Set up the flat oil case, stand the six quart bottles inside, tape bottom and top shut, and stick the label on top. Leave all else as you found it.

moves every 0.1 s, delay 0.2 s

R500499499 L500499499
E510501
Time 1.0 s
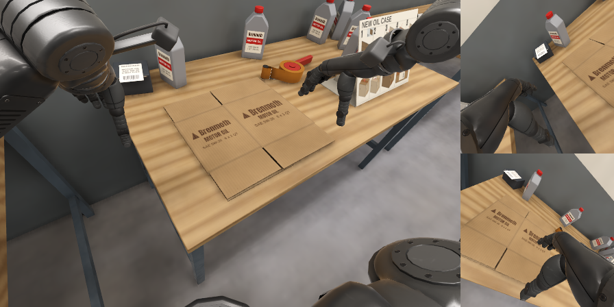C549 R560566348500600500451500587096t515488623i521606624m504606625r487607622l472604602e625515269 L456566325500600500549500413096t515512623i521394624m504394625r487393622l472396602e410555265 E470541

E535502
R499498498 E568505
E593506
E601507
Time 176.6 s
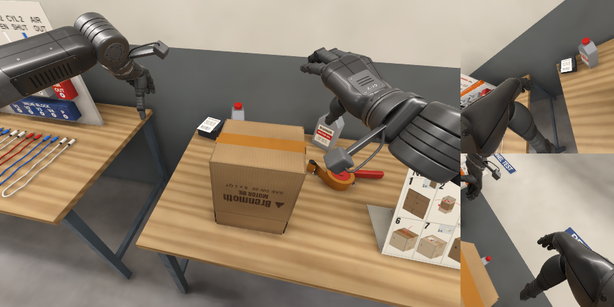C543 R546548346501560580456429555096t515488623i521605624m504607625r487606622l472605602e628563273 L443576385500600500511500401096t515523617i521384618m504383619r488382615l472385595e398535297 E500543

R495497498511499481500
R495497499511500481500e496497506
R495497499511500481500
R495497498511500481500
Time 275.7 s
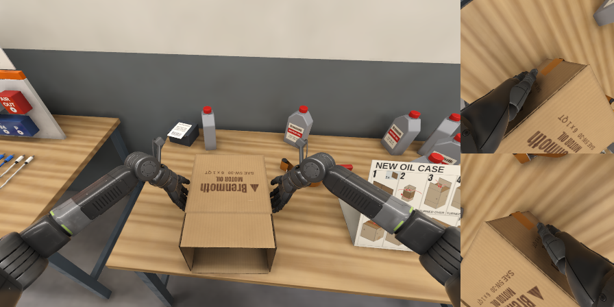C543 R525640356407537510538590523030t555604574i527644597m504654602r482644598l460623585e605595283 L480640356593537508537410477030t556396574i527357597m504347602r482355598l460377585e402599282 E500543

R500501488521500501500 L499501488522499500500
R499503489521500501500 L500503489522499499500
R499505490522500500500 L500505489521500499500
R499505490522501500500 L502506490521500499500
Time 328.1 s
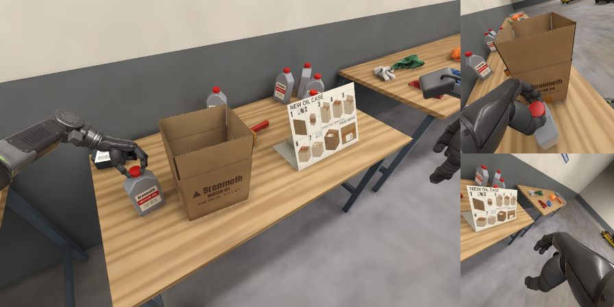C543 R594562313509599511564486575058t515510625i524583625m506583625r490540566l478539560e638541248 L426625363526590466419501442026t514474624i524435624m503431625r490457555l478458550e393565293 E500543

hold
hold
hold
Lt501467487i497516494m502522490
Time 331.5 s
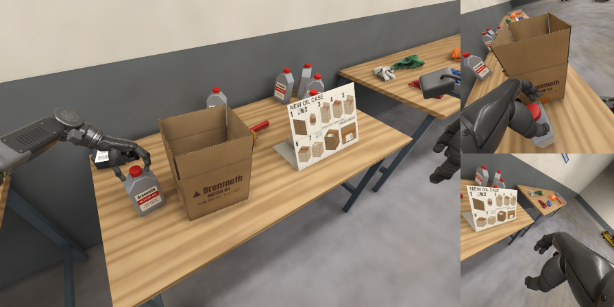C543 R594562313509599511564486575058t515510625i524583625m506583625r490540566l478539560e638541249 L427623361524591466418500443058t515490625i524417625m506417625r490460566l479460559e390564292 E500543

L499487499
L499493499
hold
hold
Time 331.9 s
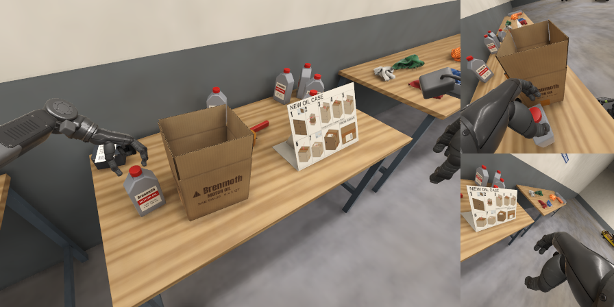C543 R594562313509599511564486575058t515510625i524583625m506583625r490540566l478539560e638541249 L427617361524591466418500443058t515490625i524417625m506417625r490460566l479460559e388561290 E500543

hold
L500499499501498500500
L500498499502496501500
L499497500504491503500
L499496500505488505500
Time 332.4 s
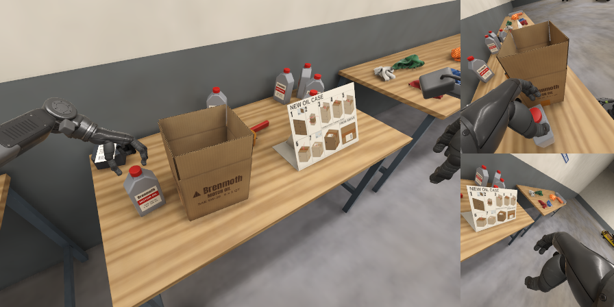C543 R594562313509599511564486575058t515510625i524583625m506583625r490540566l478539560e638541249 L427616361524591466419500442058t515490625i524417625m506417625r490460566l479460559e388560290 E500543

L499495500506485506500e482488481
L499495500506484506500
L499495501506483506500
L500495501506483506500
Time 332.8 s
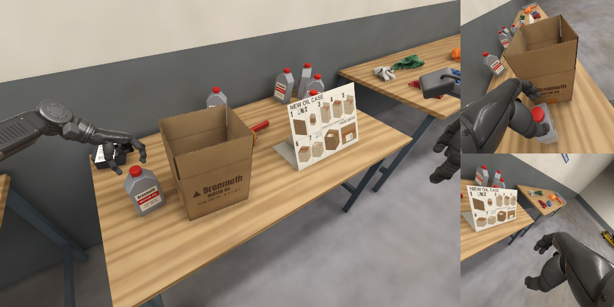C543 R594562313509599511564486575058t515510625i524583625m506583625r490540566l478539560e638541249 L426615362523594476429499429058t515490625i524417625m506417625r490460566l479460559e383558284 E500543

L500495501505483507500
L500496501505483507500
L500496502504484507500
L501496501504484507500
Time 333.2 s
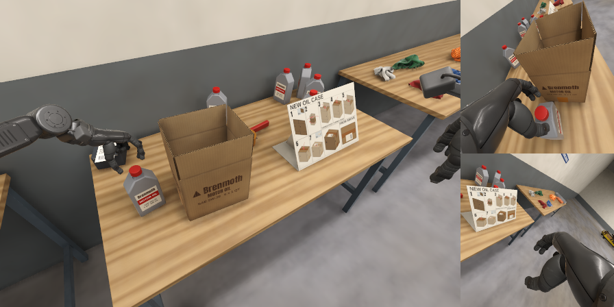C543 R594562313509599511564486575058t515510625i524583625m506583625r490540566l478539560e638541249 L426614363518598488447499415058t515490625i524417625m506417625r490460566l479460559e378553278 E500543

L500495501503484508500
L500495501503483508500e500486499
L500496502503484508500
L501499503502485508500
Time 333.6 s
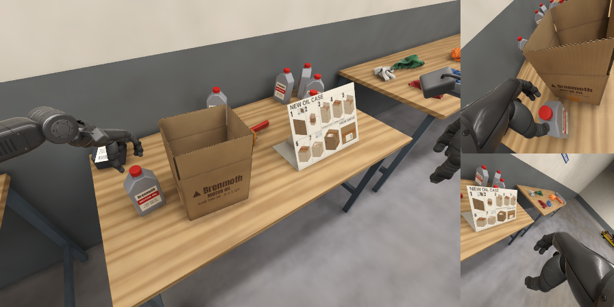C543 R594562313509599511564486575058t515510625i524583625m506583625r490540566l478539560e638541249 L425613364510599496466499406058t515490625i524417625m506417625r490460566l479460559e376549275 E500543

L501505502502488506500
L501511502501491504500
L500514500
L499512500500498501500
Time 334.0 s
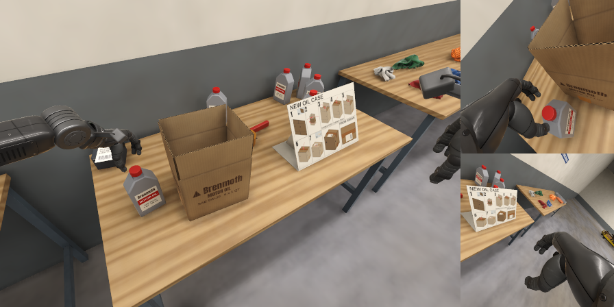C543 R594562313509599511564486575058t515510625i524583625m506583625r490540566l478539560e638541249 L425613365502600500484500401058t515490625i524417625m506417625r490460566l479460559e377546277 E500543

L499507499
hold
hold
hold
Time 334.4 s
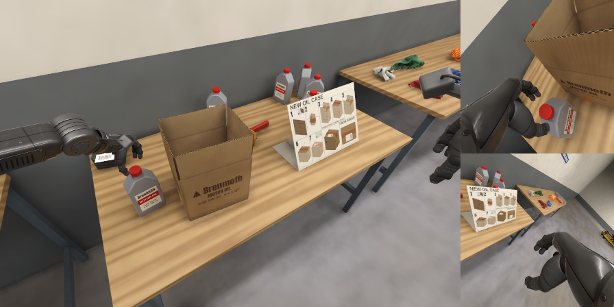C543 R594562313509599511564486575058t515510625i524583625m506583625r490540566l478539560e638541249 L425618365500600500487500401058t515490625i524417625m506417625r490460566l479460559e378548278 E500543

L500506500t500498500i500503500m500503500
L499514500t500492500i500509500m500508500
L499521500t500489500i500512500m501512500
L500521499t500489500i500512500m501512500
L500515499t500489500i499512500m500512500
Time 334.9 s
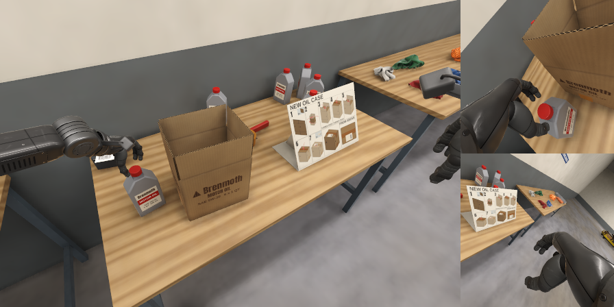C543 R594562313509599511564486575058t515510625i524583625m506583625r490540566l478539560e638541249 L425620365500600500487500401052t515487625i524421625m506420625r490460566l479460559e378549279 E500543

L500507499t500489500i499511500m500511500
L499502499500500501500t500500499i499501500m500501500
Lt502482494i499507497m500507496r500500499l500500499
Lt504465487i498516494m499515493r500500497l500500497
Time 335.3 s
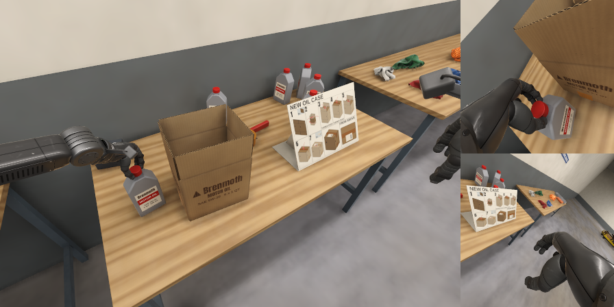C543 R594562313509599511564486575058t515510625i524583625m506583625r490540566l478539560e638541249 L425626365501600500486500401030t514478625i524433626m506432626r490460566l479460559e379551280 E500543

Lt506456480i497522492m499521490l501500497
Li497522492r500500497
Lt505456480i496524491m499522490r500500497l501499498
Lt505457480m498522490l500500498
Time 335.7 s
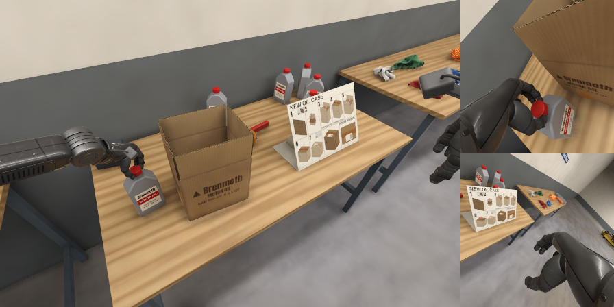C543 R594562313509599511564486575058t515510625i524583625m506583625r490540566l478539560e638541249 L425626365500600500486500401028t515476624i524433625m507432625r490460563l479460557e379552280 E500543

Lr500500497l500500498
Lr500500497l500500498
hold
Lr500499498l500499498
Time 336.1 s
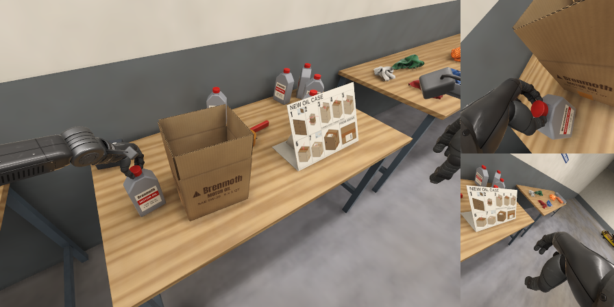C543 R594562313509599511564486575058t515510625i524583625m506583625r490540566l478539560e638541249 L425626365500600500486500401028t515475624i523433625m506432625r490460560l479460554e379552280 E500543

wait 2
L499499500r500499499l500499499
L499495499
L499490499e499493499
L499484500r499499499
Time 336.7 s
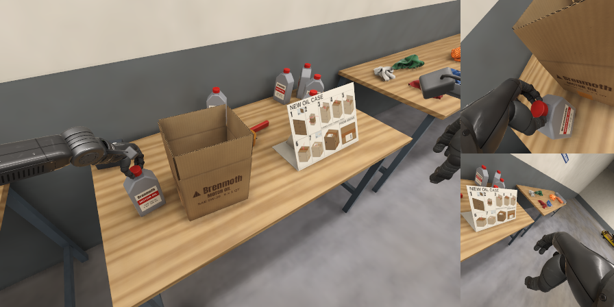C543 R594562313509599511564486575058t515510625i524583625m506583625r490540566l478539560e638541249 L425626365500600500486500401028t514475624i523432625m506432625r490459557l478458551e379552280 E500543

L500478501
L501482500
L502486499
hold
